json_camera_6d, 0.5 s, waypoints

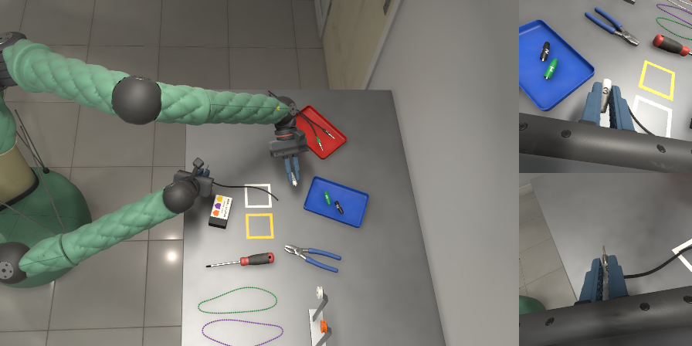R -173 0 1640, 24 -32 92, 96 24 -16, 9. L 106 12 1632, 17 97 15, -96 20 -18, 12. Camera 1505, 7 -48 -87
{"right": {"position": [-0.173, 0.000, 1.640], "rotation": [0.166, -0.918, -0.361, 0.957, 0.238, -0.164], "gripper": 0.009}, "left": {"position": [0.106, 0.012, 1.632], "rotation": [0.208, 0.117, -0.971, -0.963, 0.199, -0.182], "gripper": 0.012}}

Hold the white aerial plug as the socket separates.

{"right": {"position": [-0.172, 0.007, 1.666], "rotation": [0.234, -0.902, -0.362, 0.957, 0.280, -0.080], "gripper": 0.000}, "left": {"position": [0.233, 0.046, 1.628], "rotation": [0.349, 0.034, -0.936, -0.848, 0.436, -0.301], "gripper": 0.000}}
